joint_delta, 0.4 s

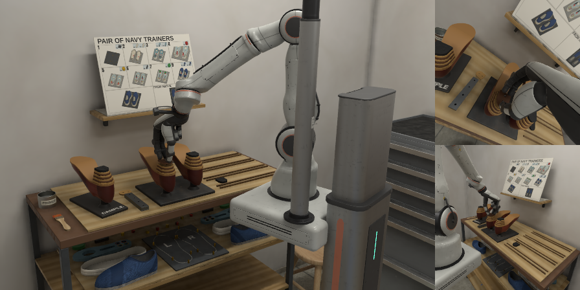R joints -26 -4 132 -58 38 69, 522 143 176, 0 0 -100, 96 -27 1, 28, tips 21 46 176, 33 94 177, 9 97 179, -14 60 80, -31 60 72. Torso joints 530. Base. Camera -713 1256 717, 63 -72 -29, -75 -66 0

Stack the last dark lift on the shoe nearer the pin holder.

R501505502493494511485t501509498i500498500m500493498r500500500l501500500 B500500500
